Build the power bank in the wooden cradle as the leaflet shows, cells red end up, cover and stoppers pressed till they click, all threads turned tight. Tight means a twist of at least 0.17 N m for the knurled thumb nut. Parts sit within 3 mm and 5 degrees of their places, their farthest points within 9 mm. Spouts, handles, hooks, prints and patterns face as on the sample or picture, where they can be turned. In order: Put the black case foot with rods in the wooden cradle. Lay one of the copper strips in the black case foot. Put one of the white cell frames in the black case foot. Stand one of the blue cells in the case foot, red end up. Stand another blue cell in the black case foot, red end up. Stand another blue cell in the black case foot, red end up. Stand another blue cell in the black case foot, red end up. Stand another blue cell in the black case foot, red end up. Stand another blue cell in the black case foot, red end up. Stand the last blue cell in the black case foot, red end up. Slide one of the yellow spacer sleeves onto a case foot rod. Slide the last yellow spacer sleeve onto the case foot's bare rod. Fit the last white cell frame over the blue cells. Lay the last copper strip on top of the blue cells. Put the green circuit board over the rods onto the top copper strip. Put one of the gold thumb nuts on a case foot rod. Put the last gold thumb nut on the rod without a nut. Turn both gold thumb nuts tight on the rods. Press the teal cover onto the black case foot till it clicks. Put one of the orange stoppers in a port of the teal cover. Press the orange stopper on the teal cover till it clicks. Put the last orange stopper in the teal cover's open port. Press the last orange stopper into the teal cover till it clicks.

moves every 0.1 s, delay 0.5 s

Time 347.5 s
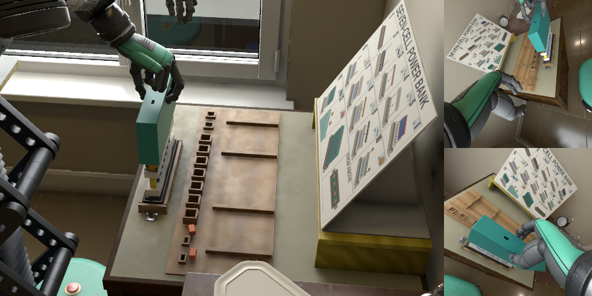C538 R468675517499600496599501488034t515522624i524570626m507571625r490543556l478542551e436590444 L474673600499600501446499584032t515477624i524430626m506430626r490460566l478461559e391664631

hold
R500511500e502501505
R500523500e505507507
R500530500499499499500
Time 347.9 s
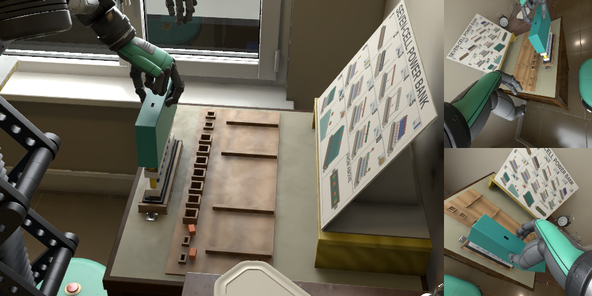C538 R468676517499600496599501488034t516522624i524570626m507570625r490543556l478542551e437591445 L474673600499600501446499584032t515477624i524430626m506430626r490460566l478461559e391664631

R500532500
R500531499500499500500e508527502
R500527499e506529497 Le500500499
R500520499t502536487e504522500
R499515500 Le501503500
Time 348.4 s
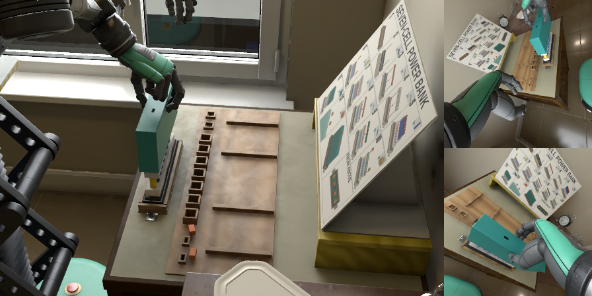C538 R468681517499600496599501488034t516522624i524570626m507570625r490543556l478542551e438592446 L474673600499600501446499584032t515477624i524430626m506430626r490460566l478461559e391664631

R500507501e501509499
R500506500e500512496
R499509499e501515496
R499510499500499500500e501513499
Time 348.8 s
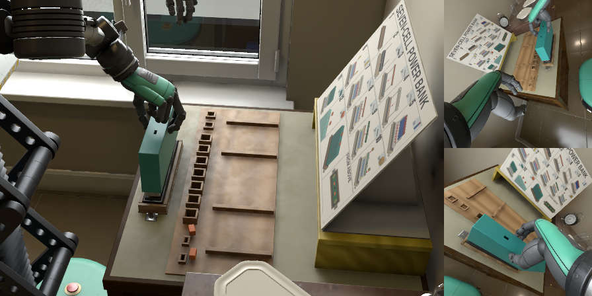C538 R469694517499600495599500490034t516522624i524570626m507570625r490543556l478542551e441602448 L474672601500600501446499584032t515477624i524430626m506430626r490460566l478461559e391663630

R500511499e501511500
Re500508499
hold
hold
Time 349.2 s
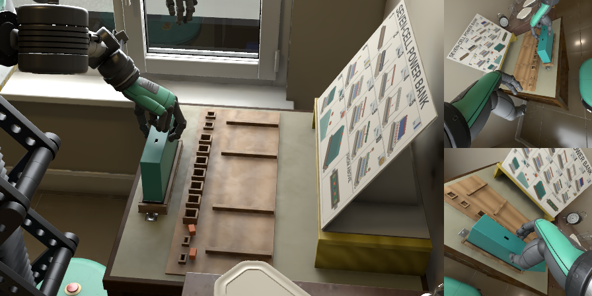C538 R468698517500600495599500490034t515521624i524570625m507570625r490543556l478542551e442608447 L474673600499600501446499584032t515477624i524430626m506430626r490460566l478461559e392664630

R499508500t503528492i499486497m499487496
R500506500t501510498i500495499m500495499
R500505500t500499500i500501500m500501500
R499503500t500499500i500501500
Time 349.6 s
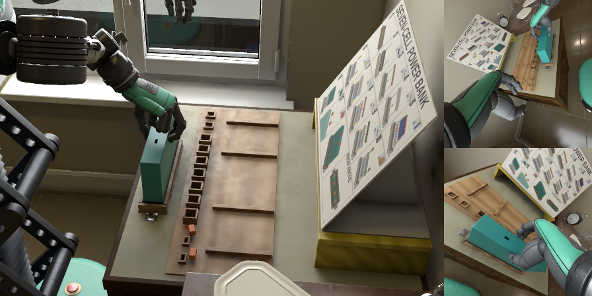C538 R468699517500600496600499490034t515521624i523570625m507570625r490543556l478542551e442610446 L473673600500600501446499584032t515477624i524430626m506430626r490460566l478461559e392664631

R499501500t500499500i500502500m500502500
R499496500t500499500i500502500m500502500
R500487499t500495500i500506500m500506500r500499501l500499501
R502479495i500507500m500507500r500500503
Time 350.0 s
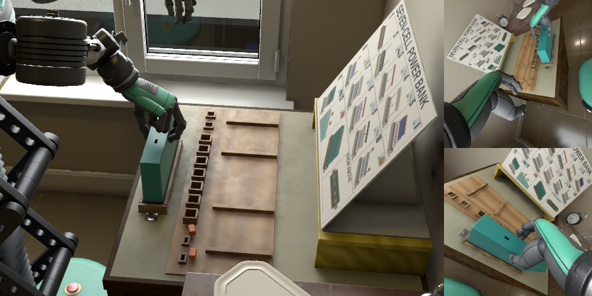C538 R468699517500600496600499490035t515521624i524570625m506570625r490543556l478542551e442610446 L473673600500600501446499584032t515477624i524430626m506430626r490460566l478461559e391664630

R507480483500498500500t500497500i500505500m500505500r500499504l500499504e491484478
R512486469501495500500r500499503l501498506e485484467
R516493457501492500500t501501500r500497504e478488457 Le500500500
R518498451501491500500r500498504l500500503e473493454
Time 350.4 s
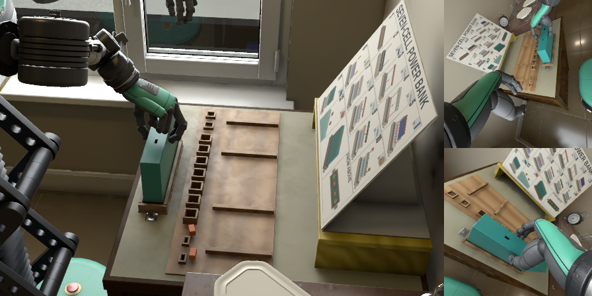C538 R468699517500600495600500491040t515518624i524573625m507572625r490543556l478542551e442610446 L474673600499600501446499584032t515477624i524430626m506430626r490460566l478461559e392664630

R520497449501491500500l500500502e470493457
R518501450501491501500r500500502l500500502e468505457
R518501452501491501500r500500502e466512460
R518506454501491500500e469518467
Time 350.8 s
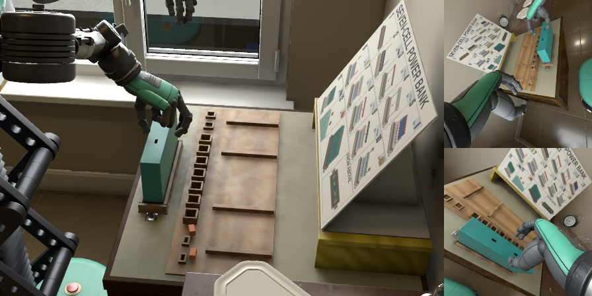C538 R471691510500600496600500494050t514514624i524579625m507579625r490542560l478541554e438604438 L474673601500600501446499584032t515477624i524430626m506430626r490460566l478461559e392664631

R513518464500494500500r500500502e479520478
R509527477e494518493
R504532490
R501533497
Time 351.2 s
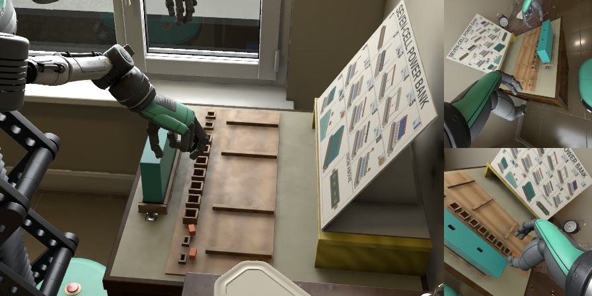C538 R479691490500600498600501507049t515515624i524579625m507579625r490540564l478540558e426603418 L474673600499600501446499584032t515477624i524430626m506430626r490460566l478461559e392664630

R500532500
R500531500
R499526500
R499520500e505510505
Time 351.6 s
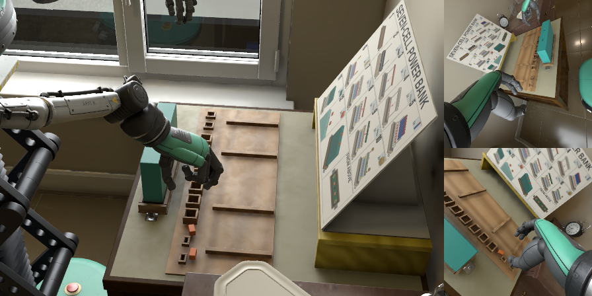C538 R485697475499600498599501516049t515515624i524579625m507579625r490540566l478540559e417610409 L474672600500600501446499584032t515477624i524430626m506430626r490460566l478461559e392664630

R500511501
R500504500
hold
hold
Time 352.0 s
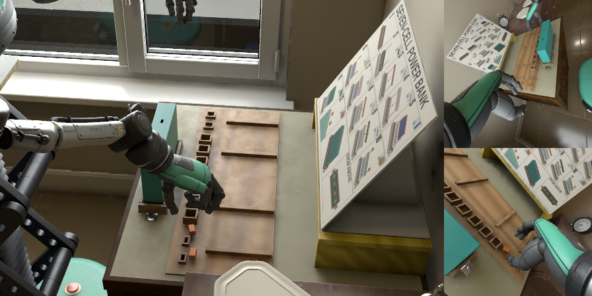C538 R485711474499600498599501516049t515515624i524579625m507579625r490540566l478540559e420618411 L474673600499600501446499584032t515477624i524430626m506430626r490460566l478461559e391664630

R500500500500499500500
hold
R500501500
R500501500
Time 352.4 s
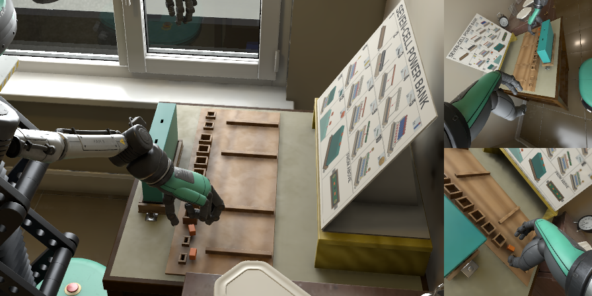C538 R485717474499600498599501516049t515515624i524579625m507579625r490540566l478540559e421621412 L474673600499600501446499584032t515477624i524430626m506430626r490460566l478461559e392664630

R500501500500499500500
R500502500
R500505499
R499509500
R500510500500499500500
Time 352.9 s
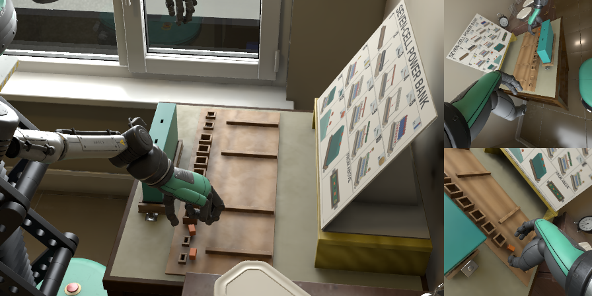C538 R485717474499600498599501517049t515515624i524579625m507579625r490540566l478540559e421621412 L474673600499600501446499584032t515477624i524430626m506430626r490460566l478461559e392664630

R500509500
R500506500
R500504500
R500502500
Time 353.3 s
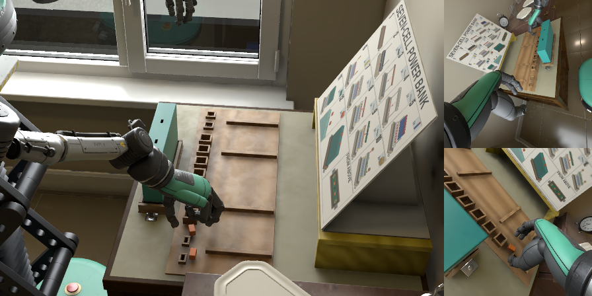C538 R485719473499600498598501518049t515515624i524579625m507579625r490540566l478540559e421622412 L474673600499600501446499584032t515477624i524430626m506430626r490460566l478461559e392664630

hold
hold
Rt500503500i500497500m500497500
Rt500505500i500495500m500495500
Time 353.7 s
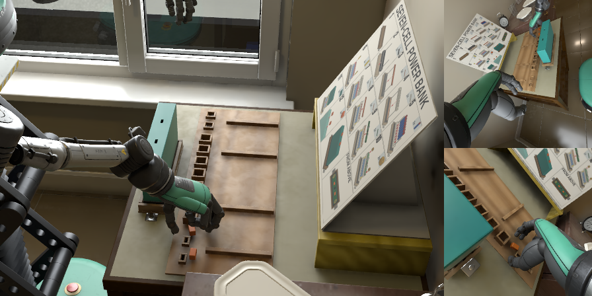C538 R485722474499600498598501519049t515515624i524579625m507579625r490540566l478540559e422624413 L474673600499600501446499584032t515477624i524430626m506430626r490460566l478461559e392664630

Ri500495500
Rt500504500i500495500m500495500
Rt500504500i500495500m500495500
Ri500495500m500495500
Rt500504500i500495500m500495500
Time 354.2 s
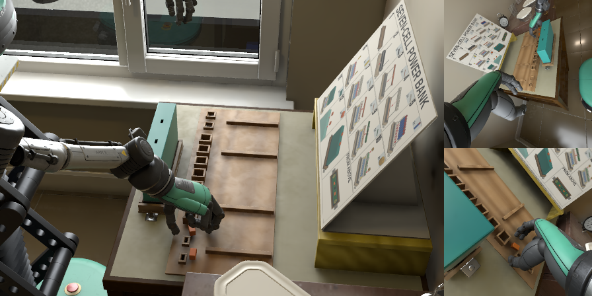C538 R485723474499600498598501519046t515516624i524577625m507577625r490540566l478540559e422624413 L474673600499600501446499584032t515477624i524430626m506430626r490460566l478461559e392664630

Rt500504500i500495500m500495500
Ri500495500m500495500
Rt499504500i500495500m500495500
Rt499504500i500495500m500495500
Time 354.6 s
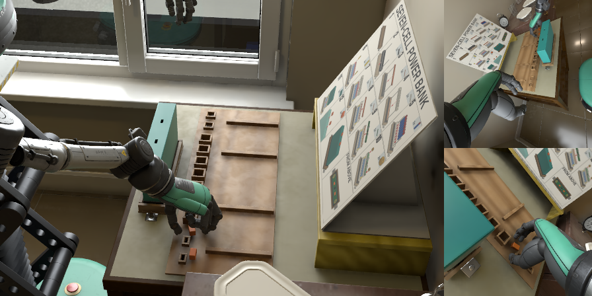C538 R485723474499600498598501519035t515521624i524571625m507571625r490540566l478540559e422624413 L474673600499600501446499584032t515477624i524430626m506430626r490460566l478461559e392664630

Rt500504500i500495500m500495500
Rt500504500i500494500m500495500
Rt500504500i500494500m500495500
Rt500504500i500494500m500495500
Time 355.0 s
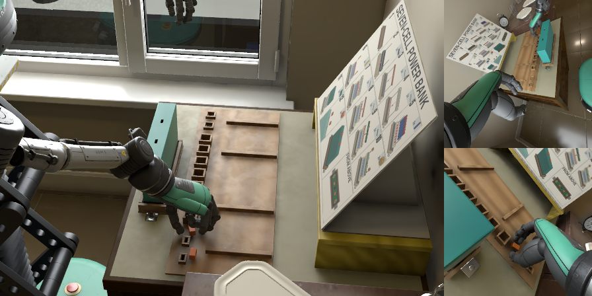C538 R485723473499600498598501519025t516525624i524565625m507565625r490540566l478540559e422624413 L474673600499600501446499584032t515477624i524430626m506430626r490460566l478461559e392664630

Rt500504500i500494500m500495500
Rt500501500i500497500m500499500
Rt501506498i499497498m499498498r500500499
Rt501511496i498496497m499496497r500500497l501500498
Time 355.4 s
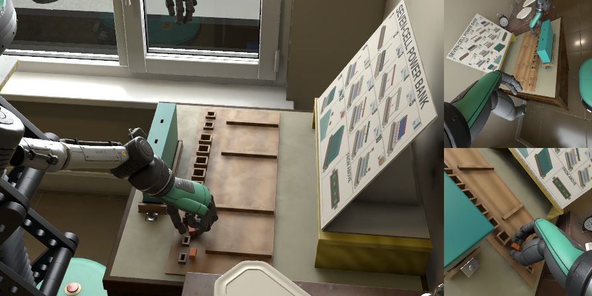C538 R485723473499600498598501519012t515531624i524558626m507558625r490540566l478540559e422624413 L474673600499600501446499584032t515477624i524430626m506430626r490460566l478461559e392664630

Rt502515495i498495497m499494497
Rt501513496i499494498r500500497l501501497
Ri499493498r500500497
Rr500500497l500500498
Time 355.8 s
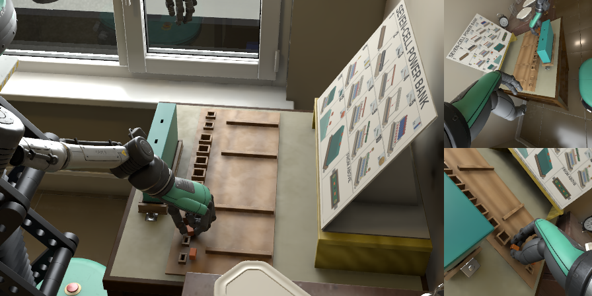C538 R485723474499600498598501519010t515531625i524554626m507556626r490540566l478540559e422624413 L474673600499600501446499584032t515477624i524430626m506430626r490460566l478461559e392664630

Rr500500497l500500498
hold
R500498500r500500497l500501498
R500489500
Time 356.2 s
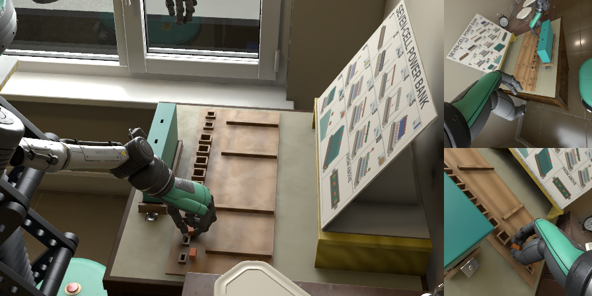C538 R485723473499600498598501519008t515533624i524555625m506556625r490540563l479540557e422624413 L474673600499600501446499584032t515477624i524430626m506430626r490460566l478461559e392664630

R500478500
R500469500r499501498l500501498
R499464501e491485491
R498461503
R497462509500501501500r500502499l500500499
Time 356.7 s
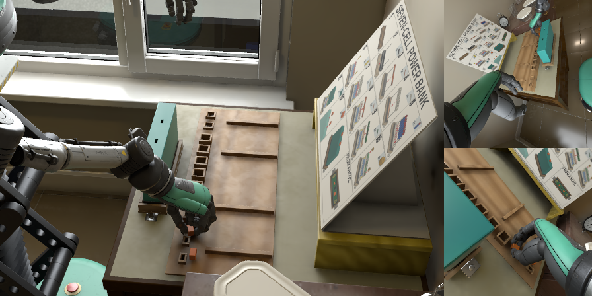C538 R485723474499600498598501519008t515533624i524555626m506556625r491540559l479541554e422624413 L474673600499600501446499584032t515477624i524430626m506430626r490460566l478461559e392664630

R494467522500504500500
R490474535500506500500
R486481545500507500500e523495521
R485486550500508500500e529497529
